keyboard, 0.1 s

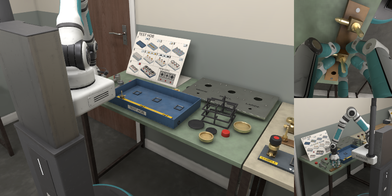R -335 598 1242, -6 99 -8, -96 -8 -25, 28, tips 0 -22 146, 21 -7 146, 13 18 146, -13 18 146, -21 -7 146. Base. Camera 632, -1 47 88, 100 3 0

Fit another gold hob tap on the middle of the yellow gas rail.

> x2 thumb 0 1 0 index -1 0 0 middle -1 -1 0 ring 1 -1 0 little 1 1 0
